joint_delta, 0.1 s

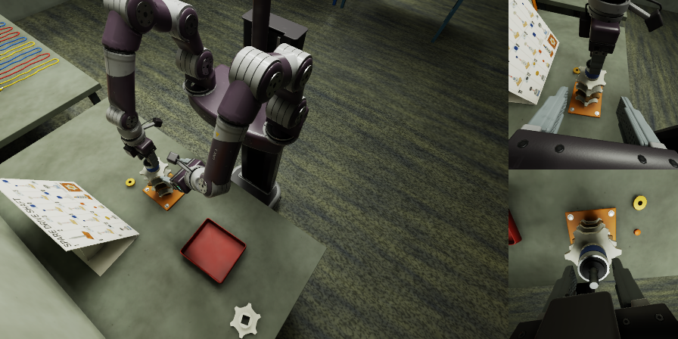R joints -4 14 33 106 -1 27 1, 390 -164 251, 0 0 -100, 7 -100 0, 54. L joints -1 10 43 98 -108 -59 -147, 393 -1 335, -1 -82 -58, -100 2 -1, 71. Torso joints 801. Base. Camera 585 408 1001, -45 -27 -85, -57 82 4

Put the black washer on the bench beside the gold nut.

R500500500500500501500457
